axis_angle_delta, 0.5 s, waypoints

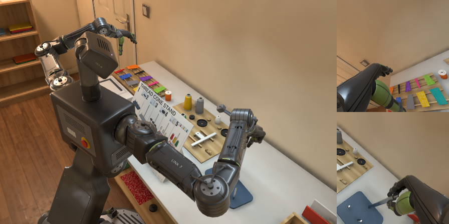R 373 -464 239, 0 0 -100, 99 -16 0, 6, tips 15 33 124, 24 55 125, 6 54 125, -10 43 56, -22 42 51. L 542 370 331, 27 0 -96, -96 1 -27, 96, tips 15 12 123, 21 -106 124, 4 -106 125, -13 -107 122, -28 -104 102. Base. Camera -447 -720 1008, 62 49 -61, 64 -77 2

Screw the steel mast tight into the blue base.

right position: 0.0 -0.1 0.0; rotation: 0.00 0.00 -1.00 49.9; gripper: 0.0; thumb: 0.2 1.6 -0.5; index: -0.2 -0.8 -0.3; middle: 0.0 -0.6 -0.3; ring: 0.0 0.0 0.0; little: 0.1 0.0 0.0
left position: 0.1 0.0 -0.1
base: 0.0 0.0 0.0
